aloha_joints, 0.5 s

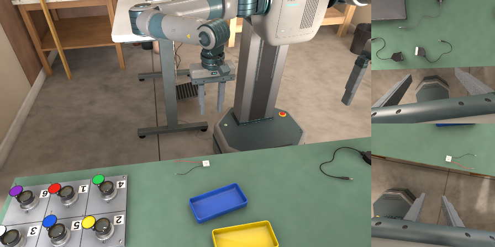R joints 95 79 -86 112 94 -98 38, 480 -502 112, 0 0 -100, -8 -100 0, 47. L joints 103 -4 -84 56 -82 102 -118, 669 -104 219, 0 0 -100, 0 -100 0, 128. Torso joints 575. Camera 1156 -731 681, -73 15 -66, 23 97 -3
[1.796, -0.076, -1.458, 0.986, -1.435, 1.772, -2.054, 1.00, 1.666, 1.385, -1.501, 1.959, 1.648, -1.714, 0.662, 0.37, 0.575]

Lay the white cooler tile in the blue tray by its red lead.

[1.796, -0.076, -1.458, 0.986, -1.435, 1.772, -2.053, 1.00, 1.620, 1.341, -1.494, 1.662, 1.586, -1.687, 1.083, 0.16, 0.575]
